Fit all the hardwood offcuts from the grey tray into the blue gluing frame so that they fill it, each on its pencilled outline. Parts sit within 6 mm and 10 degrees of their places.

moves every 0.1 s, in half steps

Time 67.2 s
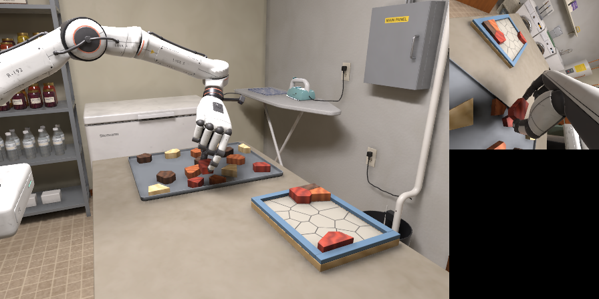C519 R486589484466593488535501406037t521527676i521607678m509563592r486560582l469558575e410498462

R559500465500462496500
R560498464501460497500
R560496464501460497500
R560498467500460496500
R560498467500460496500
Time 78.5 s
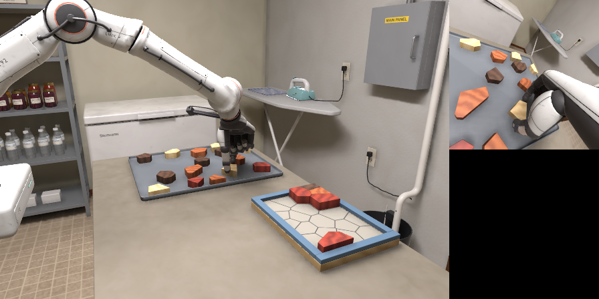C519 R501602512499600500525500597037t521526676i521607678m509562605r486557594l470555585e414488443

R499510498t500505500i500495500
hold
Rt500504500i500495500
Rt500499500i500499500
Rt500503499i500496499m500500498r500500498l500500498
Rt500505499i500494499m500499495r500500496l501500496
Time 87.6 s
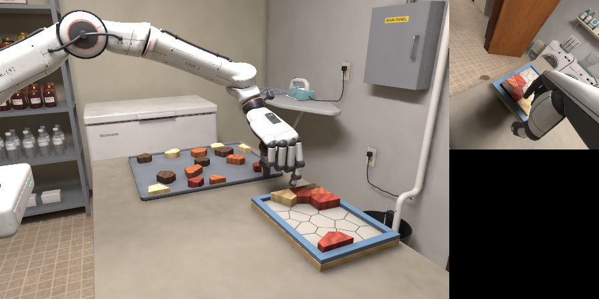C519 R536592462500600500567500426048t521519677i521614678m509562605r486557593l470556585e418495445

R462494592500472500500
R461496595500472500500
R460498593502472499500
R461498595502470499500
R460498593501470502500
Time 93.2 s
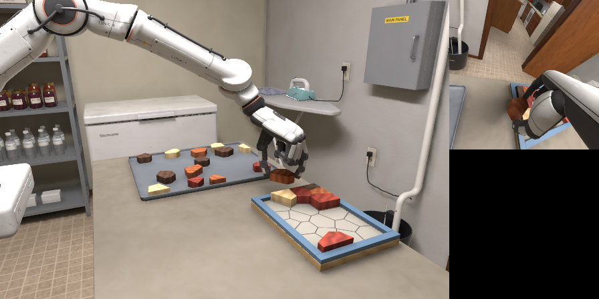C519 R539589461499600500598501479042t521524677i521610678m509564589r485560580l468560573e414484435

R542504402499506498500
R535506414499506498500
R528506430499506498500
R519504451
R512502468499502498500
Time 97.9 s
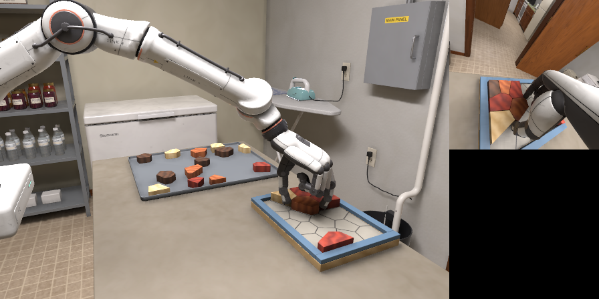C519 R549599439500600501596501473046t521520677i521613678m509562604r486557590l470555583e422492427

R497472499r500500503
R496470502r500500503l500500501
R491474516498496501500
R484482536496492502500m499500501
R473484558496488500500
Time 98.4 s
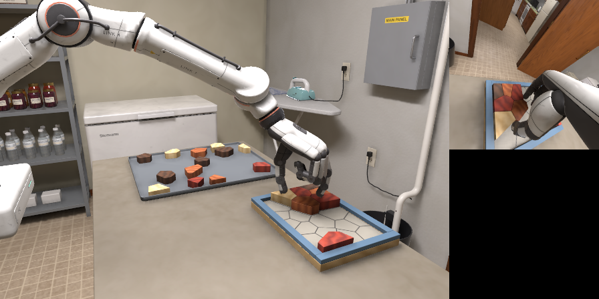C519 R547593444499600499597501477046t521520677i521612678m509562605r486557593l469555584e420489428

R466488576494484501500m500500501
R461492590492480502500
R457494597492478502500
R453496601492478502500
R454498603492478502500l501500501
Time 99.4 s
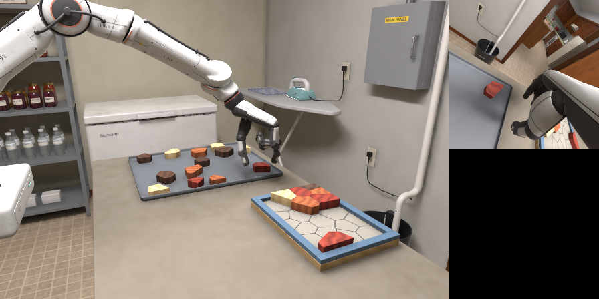C519 R524591497503599483599500517046t521520677i521612678m509562606r486557593l470555585e409484449

R454500603493478499500
R454498599493478499500
R454498599493478499500
R453498601495478498500
R454500599494478497500
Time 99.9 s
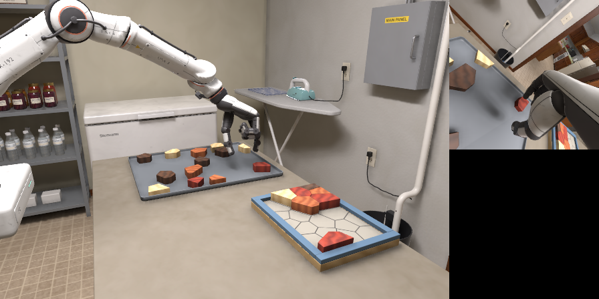C519 R512591525508597477593501537046t521520677i521612678m509562606r486557593l470555585e404487461

R453502601494478497500
R453506601494478497500
R455510600494478497500
R455514596495478496500
R459516587495480496500
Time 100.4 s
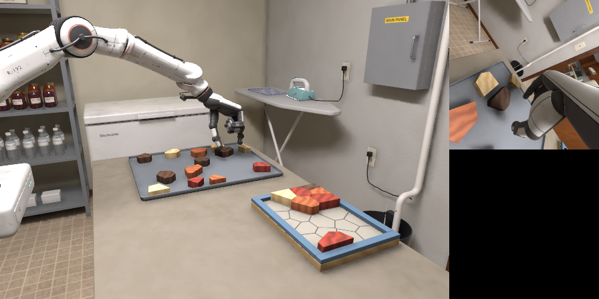C519 R501594550516595472584501554046t521520677i521612678m509562606r486557593l470555585e399496473

R468516566498484496500
R478512547499488498500
R484508529501492497500
R493504513
hold
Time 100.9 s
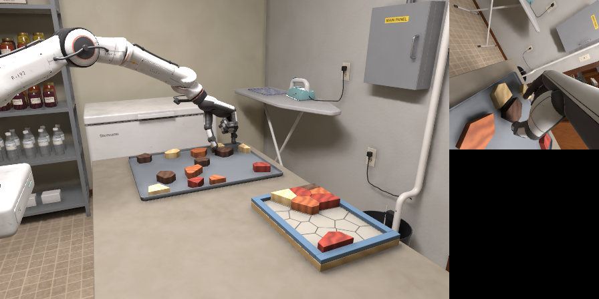C519 R496598562521594472579501561046t521520677i521612678m509562606r486557593l470555585e397503479

hold
hold
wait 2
R500496496
R499496494
hold
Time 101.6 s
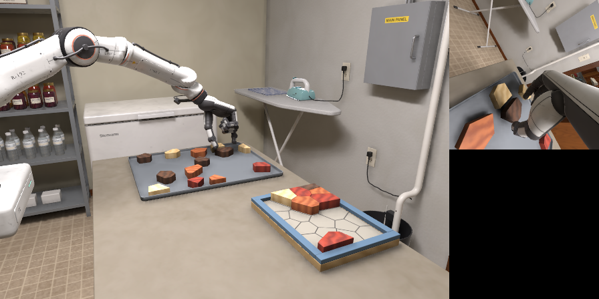C519 R496597562521594472579501561046t521520677i521612678m509562606r486557593l470555585e398502478

hold
hold
R499502498
R498508496
R498514496
R498518496
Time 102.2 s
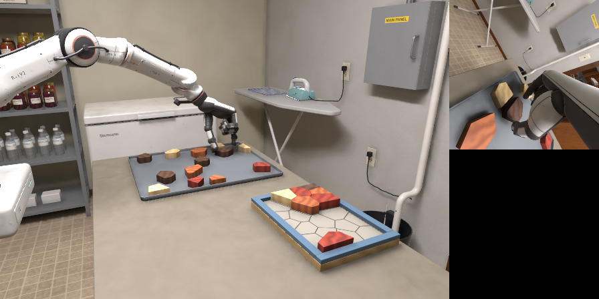C519 R496599562521594472579501561046t521520677i521612678m509562606r486557593l470555585e398503479

R499520498
R499518498500500500500t500504500i500498500
R499510498t500506500i500495500
R499502498
Rt501500500i500495500
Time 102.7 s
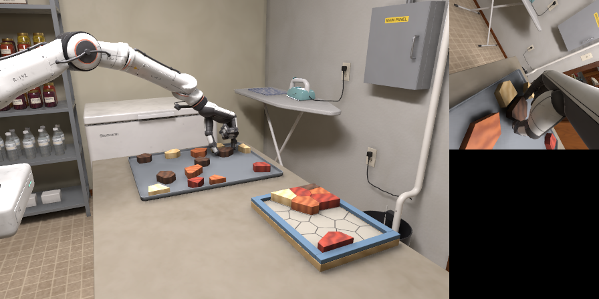C519 R496604562521594472579501561041t521524677i521610678m509562606r486557593l470555585e398505479

Rt500503500i500498500m500500499l500500499
Rt501507499i501495500m500500495r500500496l500500496
Rl501500496
Rt501508499i501494499m500500495r500500496l501501496
Rt500507499i500493499m500500496r500500496l501501496
Rm500500496r500500496
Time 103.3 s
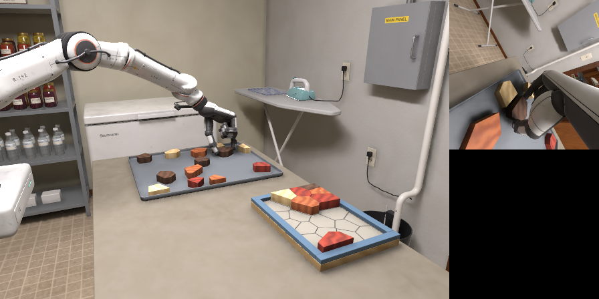C519 R496604562521594472579501561039t521525676i521609678m509562598r486557587l470557579e398505479

R500488496m500500496r500501496l500501497
R500476496m500500496r500501497l500501497
R499466498
R500460496m500501497r499502498l500501498
R507458480
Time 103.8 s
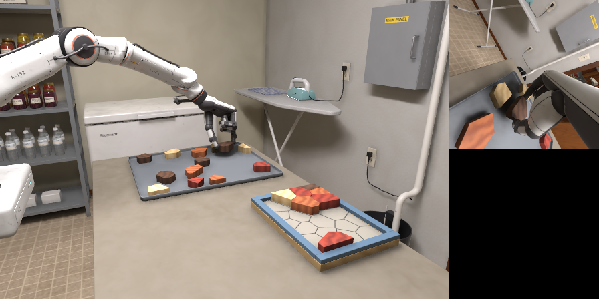C519 R496598561521594472579501561039t521525676i521609678m509562593r486558583l469558575e398502478

R518456463
R530464442
R538472429500502500500
R546482413
R551488406499502503500
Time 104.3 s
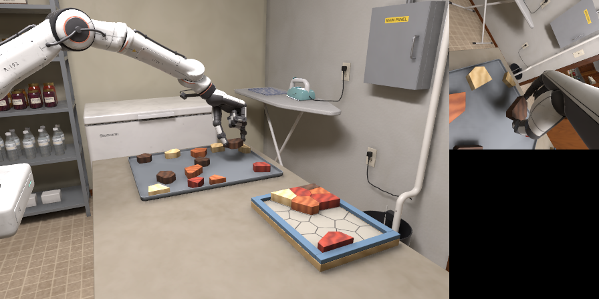C519 R507590543521594472579500561040t521525676i521609678m509563592r486560583l469558574e400492470

R552494403
R552496400500502500500
R552496400
R553496402500502500500
R553498402
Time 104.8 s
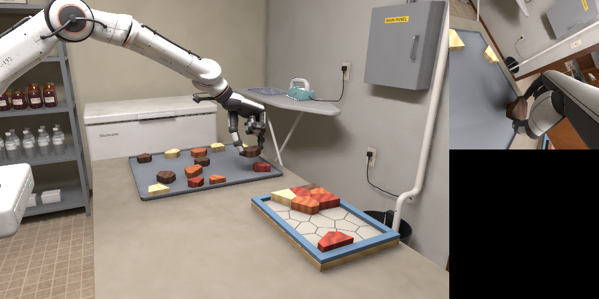C519 R521589517520594472580501560040t521525676i521609678m509563592r486560583l469558574e406486458

R554498399499504498500
R553496402
R552498400
R553498402500502500500
R553498402
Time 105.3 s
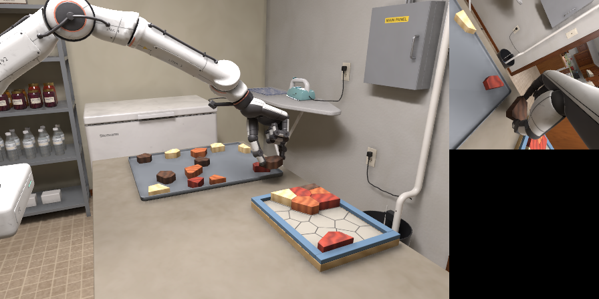C519 R536589491519594471581501558040t521525676i521609678m509563592r486560583l469558574e412486447

R553496402
R553496402t499506500i501493500r500501499
R552496400499502498500
R552498400
R553500402
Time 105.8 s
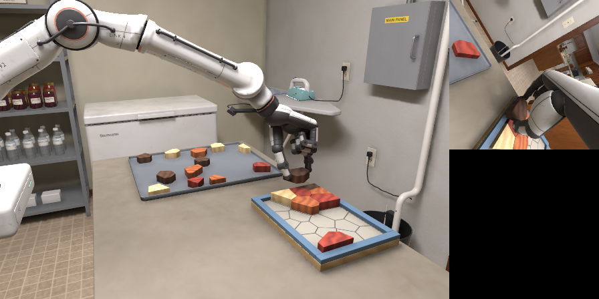C519 R551589464519594471582501557040t520524677i521608678m509563592r486560582l469558574e419491436

R553500405502502499500
R553502402
R552504403499502498500
R544506419499502498500
R537506431
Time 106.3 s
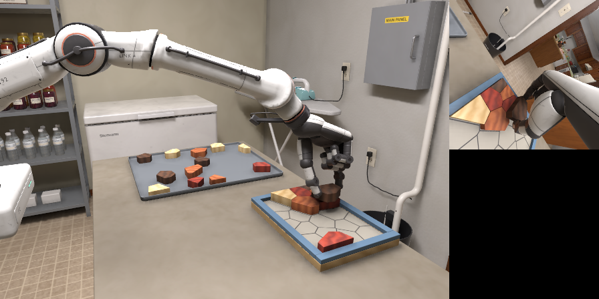C519 R565591440518594471583502556040t520524677i521608678m509563592r486560582l469558574e427503425

R524504452
R515504469
R506500485
R502498495499502498500t501507499
R498496501
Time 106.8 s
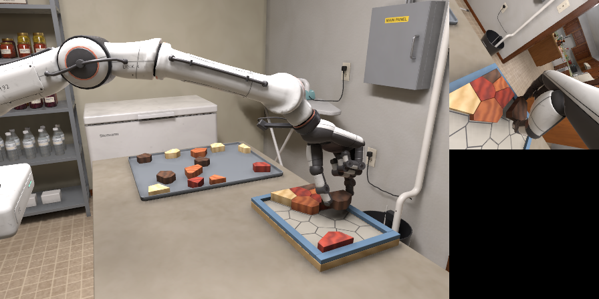C519 R568592434518594471583501556040t520525677i521608678m509563592r486560582l469558574e430509421

hold
hold
hold
R496498502
hold
R496498502
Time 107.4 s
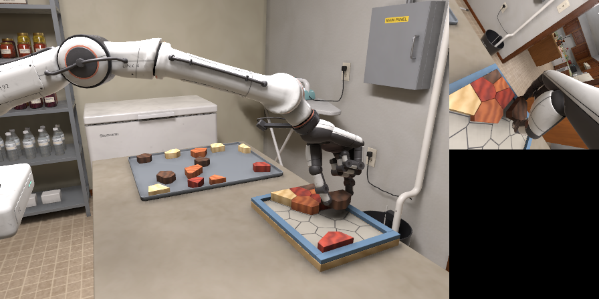C519 R568592434519594470583501555040t521525677i521609678m509563592r486560582l469558574e430508422

hold
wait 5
R497500499502500499500
R496506497
R496512497502500499500
R497518499
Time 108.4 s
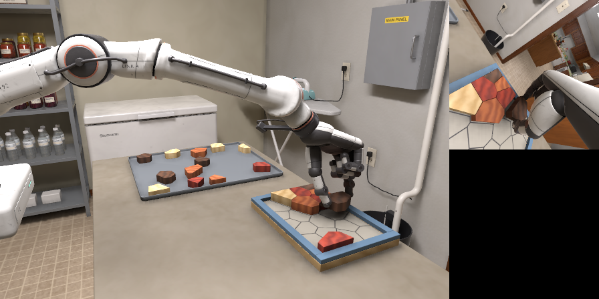C519 R568594434519594471583500556040t521525677i521609678m509563592r486560582l469558574e430508421

R497520499
R498518501
R499512503
R498504505
R498502505
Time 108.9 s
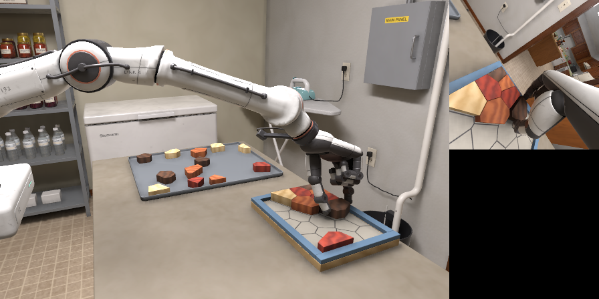C519 R568598435519594472583500556040t521525677i521609678m509563592r486560582l469558574e430511422

R496502505
R496502502
hold
R498498501
hold
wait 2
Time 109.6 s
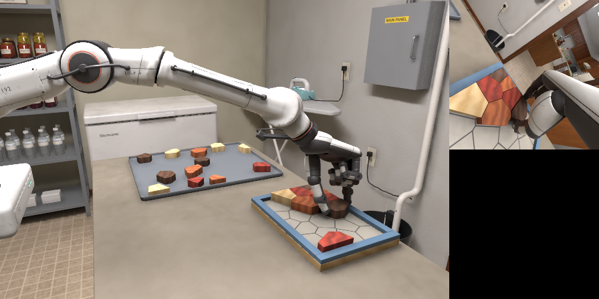C519 R568599436519594472583500556040t521525677i521608678m509563592r486560582l469558574e430511422

Rt500503500i500497500
Rt500499500i500499500
Ri500501500
Rt500499500i500502500
Rt500498500i500503500
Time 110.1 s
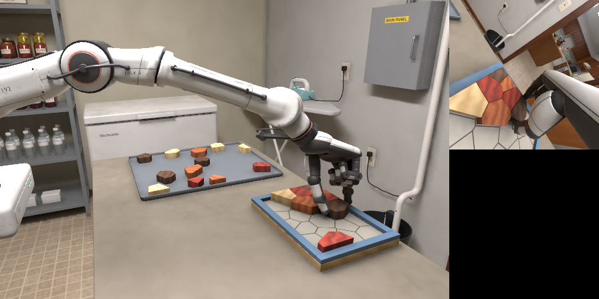C519 R568599436519594472583500556043t521523677i521610678m509563592r486560582l469558574e430511422

hold
Rt500498500m500500501r500499501l500500501
Rm500499507r500498506l501497504
Rm500499510r500498506l501497505
Rt501500500i500499500m500500508r500500505l500499503
Rm500500506r500501504l500500502
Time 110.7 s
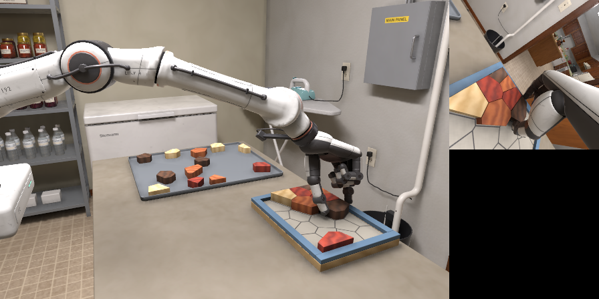C519 R568599436519594472583500556045t521521677i521612678m509562601r486558588l469556579e430511422

Rr500500503l501500502
Rt500501500r500500503l501500502
R497494499m500500501r500499502l501500502
R497488499r500499502l500500503
R497480499
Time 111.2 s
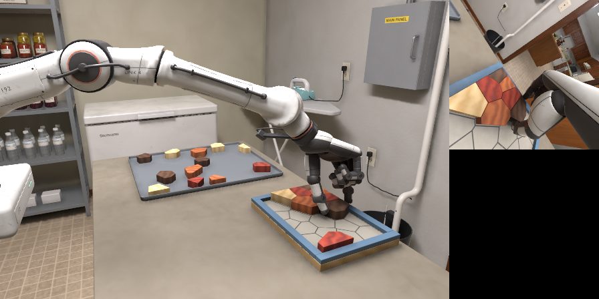C519 R568598435519594472583500556044t521522677i521611679m509562605r486558592l470556582e430510422

R497474499r500499501l500500502
R493474508t500501500i500498500
R484476525503500501500t500505499i500495499m500500499r500500499l501500500
R472482545504502503500t500503500i500497500m500500501r500500501l501500500
R463486561504504503500t500502500i500497500r500500501
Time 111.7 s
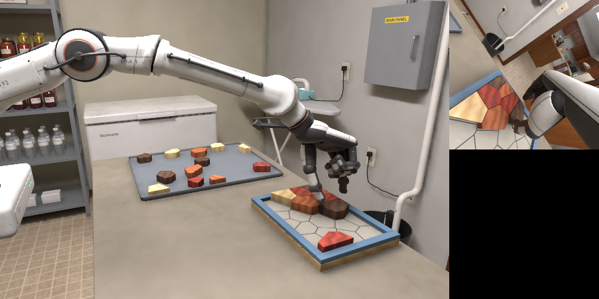C519 R565593441518595473584499555038t521525676i521608678m509562605r486557593l470556584e428504424

R453490581505504504500t500505500i500494500m500500498r500500498l500500498
R447492591505504504500t500501500i500498500m499500500r499500500l500500501
R443494595505506504500t500501500m500500501r500500501l500500501
R443498595505506504500i500502500
R443498595505504504500
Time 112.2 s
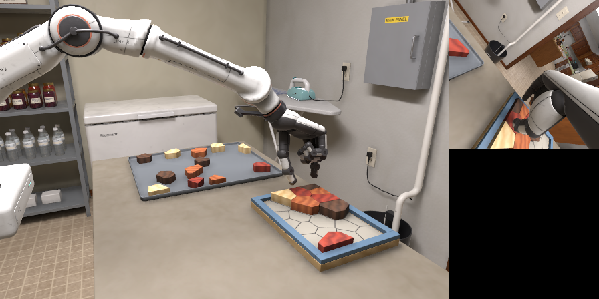C519 R551592465514596477586499551035t521527677i521606678m509562606r486557594l470556585e421493434

R442498598507504505500
R443498595507506505500
R444498597506506506500
R443496595505504504500
R443496595506504503500
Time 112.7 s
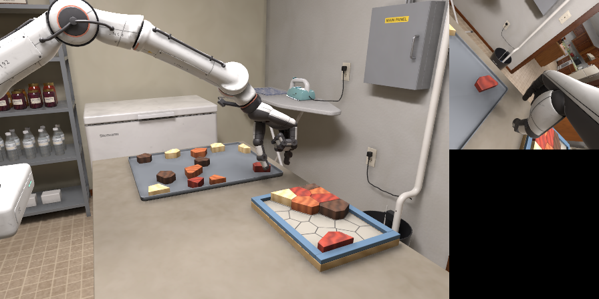C519 R536591492510598481589500546036t521527677i521606678m509562606r486557594l470556585e414488445

R441498596506504503500
R444498593506504503500
R443498595507506505500
R445498594507506505500
R444498597506504503500
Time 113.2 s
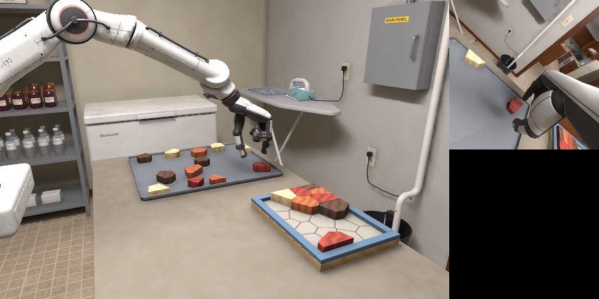C519 R522591516506599486591500542036t521527677i521606678m509562606r486557594l470556585e408488455

R442498594506504503500
R442496594506504503500
R444498593506504503500
R446500592506506503500
R443502595508506502500
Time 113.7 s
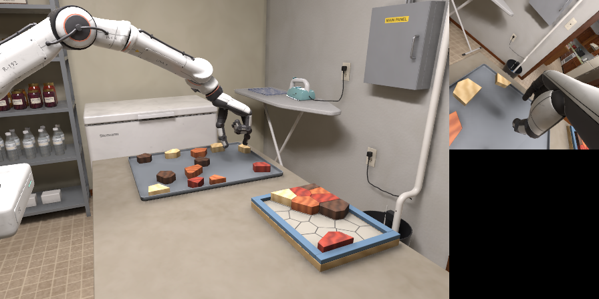C519 R505592545503600492593500537036t521527677i521606678m509562606r486557594l470556585e402492467

R443506595508504502500
R443510595506504503500
R447514586506504503500
R456516573505504502500
R466512555504502500500
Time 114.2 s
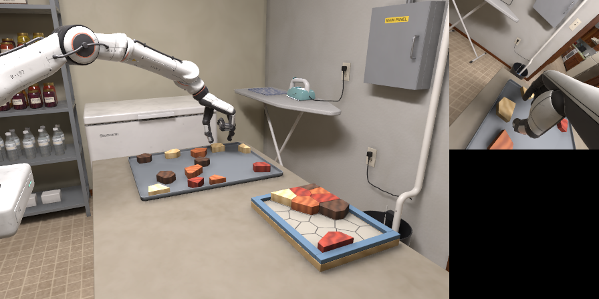C519 R491595570500600497594501533036t521527677i521606678m509562606r486557594l470556585e398502478

R476510539504502500500
R486506519
R494502506503500501500
R499498498
hold
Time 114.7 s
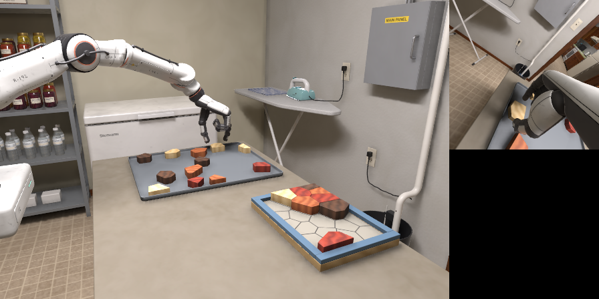C519 R488597576500600499595501532036t521527677i521606678m509562606r486557594l470556585e397506481

hold
hold
hold
R502496495
hold
hold
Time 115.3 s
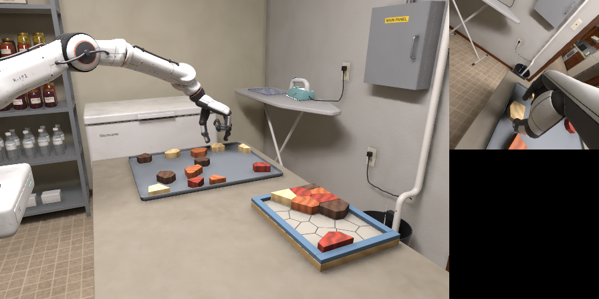C519 R488597575500600499595501532036t521527677i521606678m509562606r486557594l470556585e397506481

hold
R498502496
R498508496
R498516496
R499520498
R499520498
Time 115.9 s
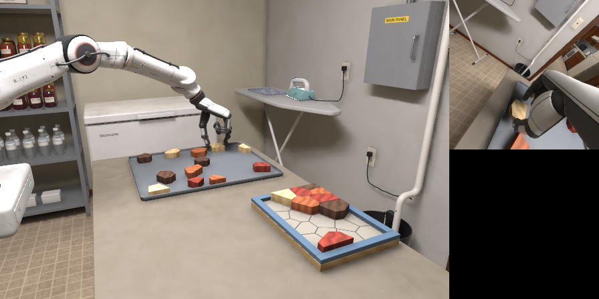C519 R488600575500600499595501532036t521527677i521606678m509562606r486557594l470556585e397507481

R499514498t500503500i500497500
R498508496t500505500i500494500
Rt500505500
Rt500505500i500494500
Rt500502499i500497499m500500499r500500499
Rt501505499i501493499m500500496r500500496l501500497
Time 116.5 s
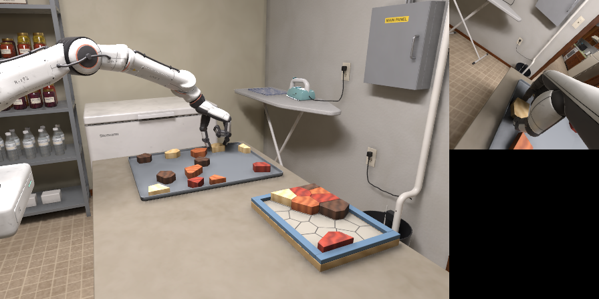C519 R488603575500600499595501532030t521531677i521602678m509562605r486557594l470556585e397508481

Rm500499495l501501496
Rt500507499m500500495r500500496
Rm500500495r500500496l501501496
Rm500500495r500500496
R499488498m500500496r500501496l500501497
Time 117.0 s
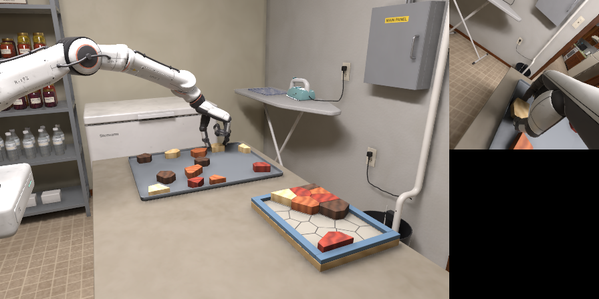C519 R488603575500600499595501532029t521531676i522601678m509561597r486557587l470557579e397508481

R499476498m500500496r500501496l500501497
R499460498
R498450496t501506499m500501497r499501497l500501498
R500444496
R500446496
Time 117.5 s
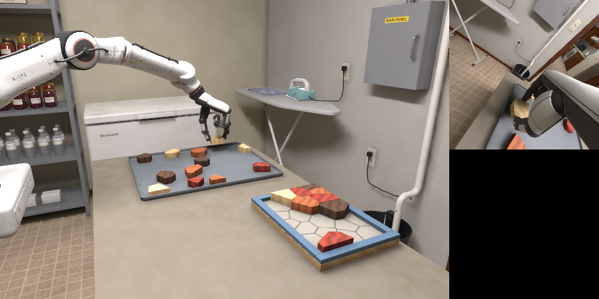C519 R488594575500600499595500532030t521531676i522601678m509562592r486558583l469559575e396504480

R499456498m500501500r500502499
R498472496
R498484496
hold
hold
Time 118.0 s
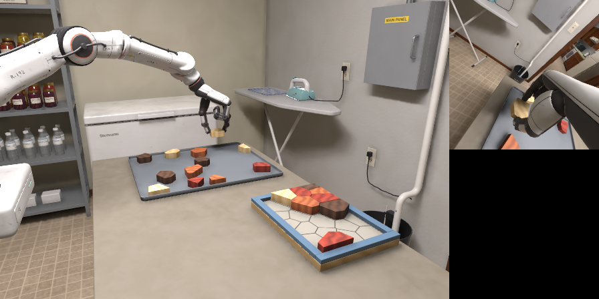C519 R488587575500600499595500532030t522531676i522601678m509563592r486560582l469559575e396501479

hold
B500497500
B500488500
B499476500
B499463500
B499453500
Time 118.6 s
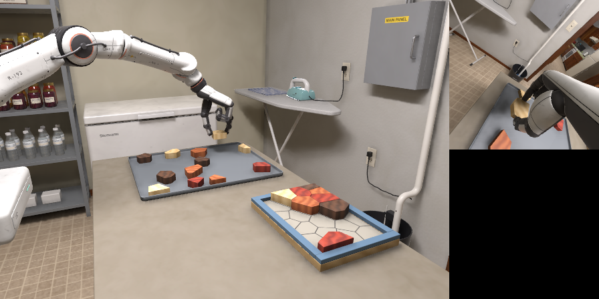C519 R490587569500600499595501532030t522531676i522601678m509563592r486560582l469559575e399501470

B499445500
R499498498 B498440500
B498437500
B499437500
B499441500
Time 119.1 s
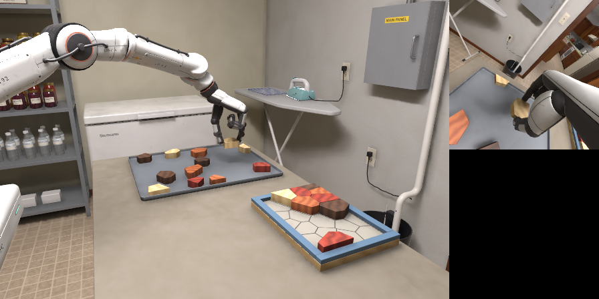C519 R503587536500600499595500532030t522531676i522601678m509563592r486560582l469559575e411502440

B499446500
B499454500
B499465500
B499478500
B499491500
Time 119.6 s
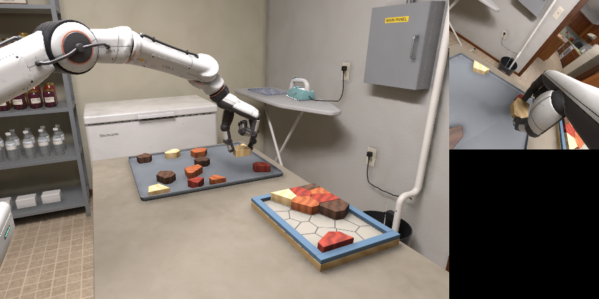C519 R511587515499600500595501532030t522531676i522601678m509563592r486560582l469559575e419502420

hold
hold
hold
hold
hold
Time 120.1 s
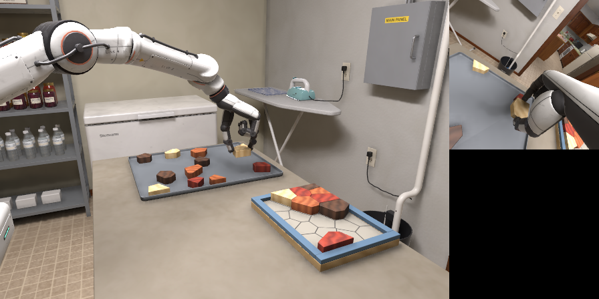C519 R511587515500600499595501532030t522531676i522601678m509563592r486560582l469559575e419502419

hold
R508498482
R521498463
R534498442
R544500430
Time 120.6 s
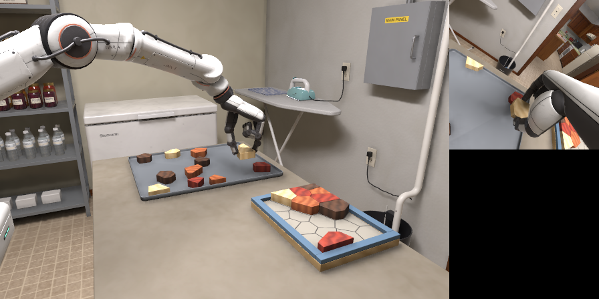C519 R515587508500600499595501532030t522531676i522601678m509563592r486560582l469559575e421498416

R554500415
R557502409
R560502403
R561500404
R560500403
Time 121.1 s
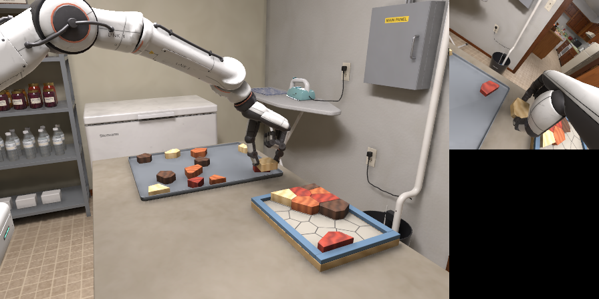C519 R531589484500600499595501532030t522531676i522601678m509563592r486560582l469559575e427491405

R560498405
R560498405
R560498405
R560498403499500498500
R560498403
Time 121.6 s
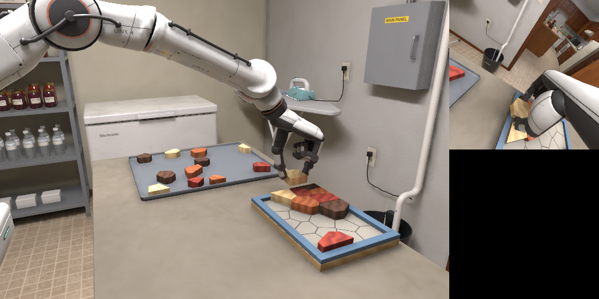C519 R548589459500600499595501533030t522531676i522601678m509563592r486560582l469559575e434490393

R561496404
R560498405
R560498403501502497500
R561500404
R561502404
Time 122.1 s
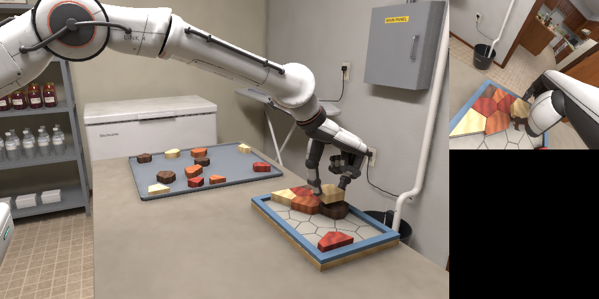C519 R565589433500600500595500532030t522531676i522601678m509563592r486560582l469559575e442495382

R559506408
R550506417
R541506434
R528506455
R519504469499500498500
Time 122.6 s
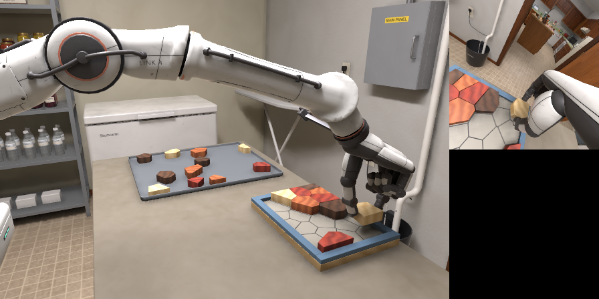C519 R578591415500600500595500532030t522531676i522601678m509563592r486560582l469559575e450505374

R507500484
hold
hold
hold
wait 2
R496498502
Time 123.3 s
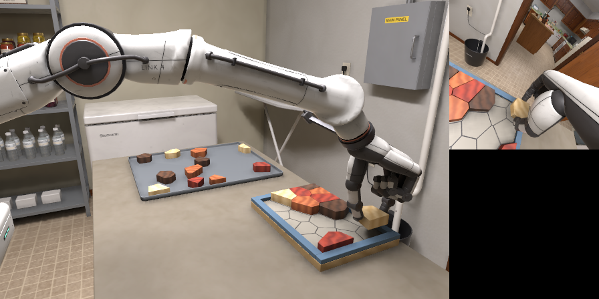C519 R579592412501600499595500532030t522531676i522601678m509563592r486560582l469559575e450506373

hold
hold
hold
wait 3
R497502499
R497506499
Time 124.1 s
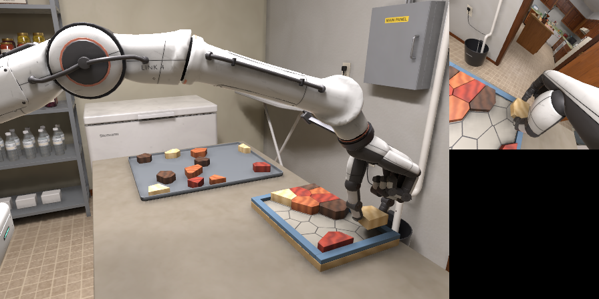C519 R579592412501600499595500532030t522531676i522601678m509563592r486560582l469559575e450506373

R497514499
R497518499
R497520499
R499518498502500499500
R501514497
